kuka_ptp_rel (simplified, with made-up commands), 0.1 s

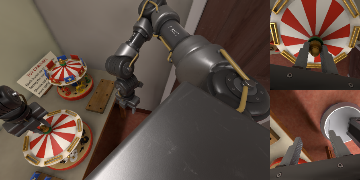R joints 96 34 -126 136 -63 -19 83, 350 -249 182, 0 0 -100, -98 -21 0, 57. L joints 114 5 -132 104 -46 14 -164, 499 92 263, 0 0 -100, 19 -98 0, 24. Torso joints 873. Base. Camera 103 -52 760, 43 -43 -80, -71 -71 0

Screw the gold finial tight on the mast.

R: PTP_REL {A1 -0.01, A2 -0.01, A3 0.01, A4 -0.06, A5 0.01, A6 0.04, A7 -0.04}
L: PTP_REL {A1 -0.03, A2 0.01, A3 -0.01, A4 -0.06, A5 0.00, A6 0.02, A7 -0.05}
L: GRIP(39.4)
